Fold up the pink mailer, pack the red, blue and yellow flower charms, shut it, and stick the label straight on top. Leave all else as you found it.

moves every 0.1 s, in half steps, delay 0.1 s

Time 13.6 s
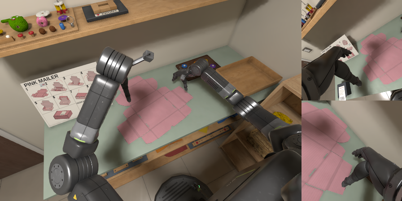C554 R541682410502600497439503579096t515488623i521606624m504606625r487607622l472604602e608651338 L468613339503600499549498413096t515512623i521394624m504394625r487393622l472396602e445609265

L463640542501514496500e508602480
L461658535503514497500e512610473
L464662524501514501500e516606466
R500496497 L465666511500512503500e519600460
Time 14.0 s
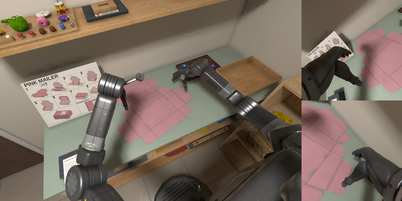C554 R541682410502600497439503579096t515488623i521606624m504606625r487607622l472604602e608651338 L461642348506600499540496408096t515512623i521394624m504394625r487393622l472396602e446629261

L470656499499512504500e520590458
L477642489500510506500e522578460
L484616485500510506500e520562464
L490584485500506506500e516544471
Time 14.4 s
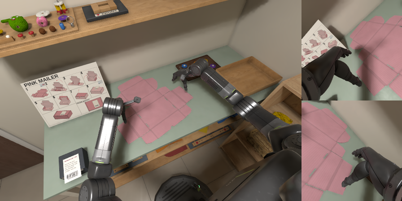C554 R541682410502600497439503579096t515488623i521606624m504606625r487607622l472604602e609651338 L455675348503600497532496405096t515512623i521394624m504394625r487393622l472396602e451650252

L494552489500504503500e509526484
L497522494e505512494
hold
hold
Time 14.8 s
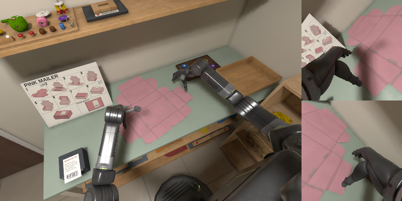C554 R541682410502600497439503579096t515488623i521606624m504606625r487607622l472604602e608651338 L454682347501600497530497405096t515512623i521394624m504394625r487393622l472396602e452653249

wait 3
L501496496
L501494496
L500496494
hold
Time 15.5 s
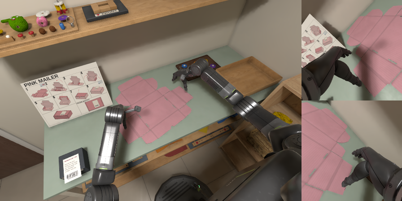C554 R541682410502600497439503579096t515488623i521606624m504606625r487607622l472604602e608651338 L454682347501600497530497405096t515512623i521394624m504394625r487393622l472396602e452653249

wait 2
R495508506t500505501i500495501m500495500r500495500l500497502 L496508504t500495501i500505501m500505500r500505500l500503502
R489520512t500510501i500490501m500489500r500489500l500492504 L490520510t500490501i500510501m500511500r500511500l500508504
R485526516t500511501i500488501m500488500r500488500l500491504 L488528513t500489501i500512501m500512500r500512500l500509504
R485526516501498499500t500513500i500488500m500488500r500488500l501492504 L488528513t500487500i500512500m500512500r500512500l501508504
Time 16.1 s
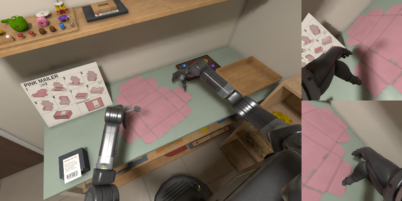C554 R540684412502600497439504579092t515493624i521600625m504601625r488601622l472601604e607651339 L453684347501600497530496405092t515507624i521400625m504399625r488399622l472399604e453654250

R486526515t500512500i500489500m500488500r500488500l501494503 L488528513t500488500i500511500m500512500r500512500l501506503
R488528510t500510500i500496500m500497500r500494500l500494502 L488528510t500490500i500504500m500503500r500506500l500506502
R490528510t500502500m500499500r500499500 L492528509t500498500m500501500r500501500
R492528509t500503500i500499500m500499500r500498500l500496500 L493530507t500497500i500501500m500501500r500502500l500504500
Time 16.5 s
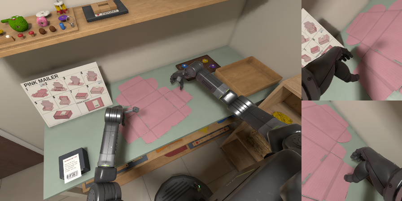C554 R537690415502600497439504579064t515508624i521586626m504587625r488586622l473590609e602651339 L451690351501600497530496405063t515492624i521414626m504413625r488413622l473409609e454654251

R493530504t501517499i500490500m500494500r500498500l500500499 L496532504t501483499i500510500m500506500
R496530502t500501500i500499500m500498500l499503499 L496530502t500499500i500501500m500502500r500502500l499497499
R499528499t500496500i500501500m500498500l499503499 L499528499i500499500m500501500l499497499
R500524497i500503500 L500524497t499509500i500497500
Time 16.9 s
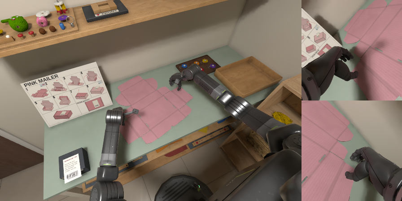C554 R536697417503600497439504579050t516518624i521581626m504584625r488585622l473584611e599651338 L450697352501600497530496405050t516482624i521419626m504416625r488415622l473416611e456655252

R503524497 L501524496
R500524497 L501524496
R501524496 L501524496
R501522496 L501522496
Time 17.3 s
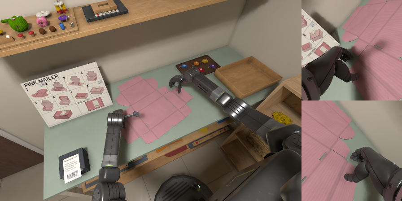C554 R536702417502600497439504579060t515510624i521584626m504584625r488585622l473583611e598653338 L450702352501600497530496405060t515491624i521416626m504415625r488415622l473417611e458657251

R501512496 L500514497
Rm500501500 L500506497499500501500
hold
Rt500499500
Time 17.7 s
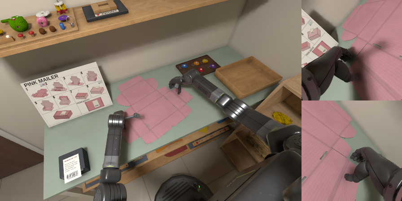C554 R536704417502600498439503579059t515510624i521584626m504584625r488585622l473583611e597653337 L450705352501600497530497405060t515491624i521416626m504415625r488415622l473417611e458658251

Rt500499500m500501500
R505506491497500497500 L504504493
R511500486t500499500i500501499 L511500486496500499500i500499499
R523498472496502496500 L518498475494502497500m500501500
R537496455497506497500 L526498467496506499500m500501500
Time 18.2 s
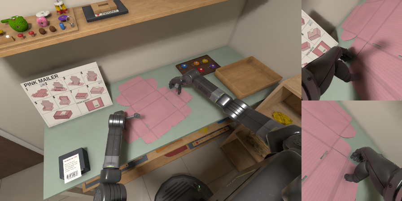C554 R537704416502600497439504579061t515509624i521586625m504585625r488585622l473583611e598654337 L450705351501600496530496405061t515491624i521415625m504415625r488415622l473417611e458658251

R548496441497510497500i500499500e573526475 L531498461497510500500
R552498433499510499500i500499501 L530500460499510499500i500501501
R553498432499510499500m500498501 L530500462499510499500
R552500433499510499500 L529500464499508499500
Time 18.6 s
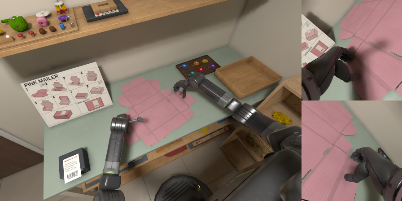C554 R546704404503600496444505582061t515509624i521585625m504586625r488585622l473583611e616660330 L457704344501600495524495403061t515491624i521414625m504416625r488415622l473417611e457662243

R551500435499510499500i500499500m500498500 L527502465499508499500
R550500432499508499500 L527502465499510499500i501503500e489506471
R553500432499508499500 L529502464497510500500
R553500432499508499500 L531502461497508500500
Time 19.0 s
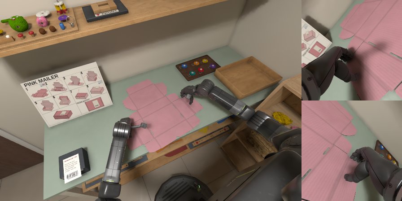C554 R555704393503600496448505585060t515509624i521584625m504584625r488585622l473583611e626662324 L462704338501600495519495402061t515491624i521414625m504416625r488415622l473417611e456663239

R552500431499508499500 L531502461497508500500i500503500
R552500431499508499500 L531502461499508499500
R550498432497510500500 L530502462499508499500
R550498432497510500500 L530502462499510499500
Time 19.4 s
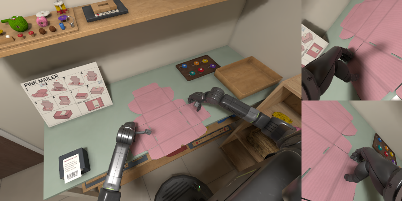C554 R565704379503600496453505588060t515509624i521584625m504584625r488585622l473583611e640662315 L468704331500600495513495401060t515491624i521415625m504416625r488415622l473417611e455665233

R540492447499510499500 L525494471499510501500
R519478471499508499500 L512480487499508501500
R504454493 L503456500
R499428501 L497430506499502499500i500499500
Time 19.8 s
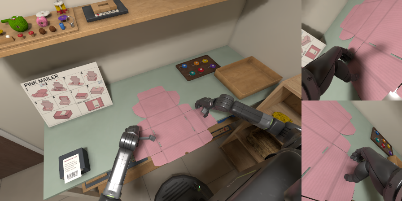C554 R573702368502600495459505591060t515509624i521584625m504584625r488585622l473583611e649659309 L473703326499600495507495400059t515491624i521417625m504416625r488415622l473417611e454665229

R499432501m500501500 L497432503
R499462499 L499462499i500498500
L500488497
hold
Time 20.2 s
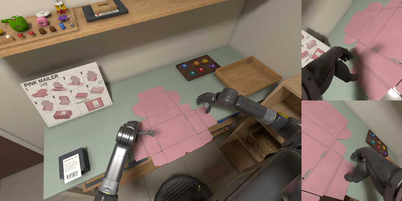C554 R573691369502600495459506591060t515509624i521584625m504584625r488585622l473583611e650656312 L473692326500600494506494400060t515491624i521416625m504416625r488415622l473417611e451662232

R499498499
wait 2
R497498500 L497500500
hold
L497500500
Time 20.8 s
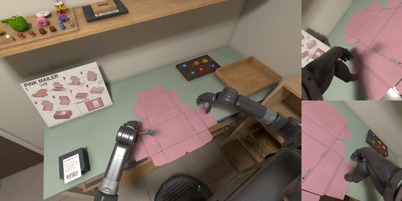C554 R572691369502600495459506591060t515509624i521584625m504585625r488585622l473583611e650656313 L473692326500600494506494400060t515491624i521416625m504416625r488415622l473417611e451662233

hold
hold
hold
B498502495
B492509482
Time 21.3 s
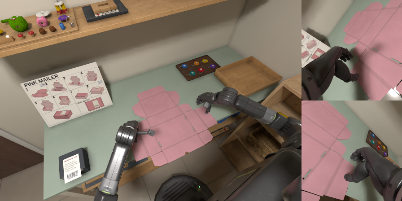C554 R572691369502600495459506591060t515509624i521584625m504585625r488585622l473583611e650656313 L473692327500600494506494400060t515491624i521416625m504416625r488415622l473417611e451662233

B484518465
L498496490 B477526450
R498492490 B473532440
B473533438
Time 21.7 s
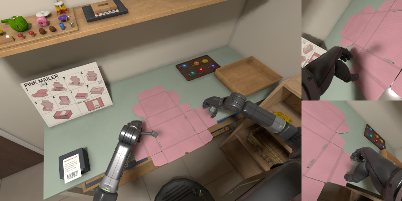C554 R582692359502600494468506595060t515509624i521584625m504585625r488585622l473583611e654656295 L479692326499600494497494400060t515491624i521416625m504416625r488415622l473417611e448662233

B475530442
B481523455
B488514472
hold
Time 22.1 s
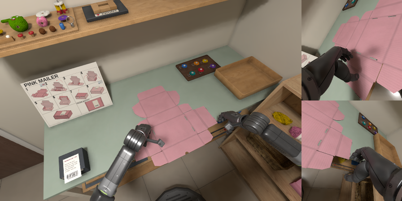C554 R596690335501600495484505599060t515509624i521584625m504585625r488585622l473583611e656656262 L488691320498600495480494402060t515491624i521416625m504416625r488415622l473417611e444662236

hold
hold
hold
hold
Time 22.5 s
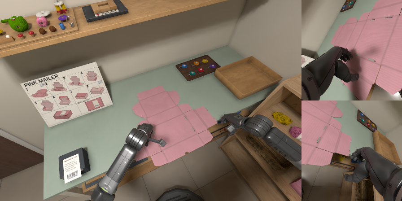C554 R598691335501600494486506599060t515509624i521584625m504585625r488585622l473583611e656656258 L490692321498600494478494403060t515491624i521416625m504416625r488415622l473417611e444662237

hold
hold
hold
hold
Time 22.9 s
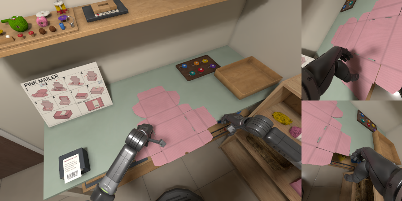C554 R598691334501600494486506599060t515509624i521584625m504585625r488585622l473583611e656656258 L490692321498600494478494403060t515491624i521416625m504416625r488415622l473417611e444662237

R461494480506496503500 L504498507500506500500
R422488457513494504500 L510496512500514500500
R401486445516492504500 L513496518500518500500
R401486445517492505500 L513496518501520499500
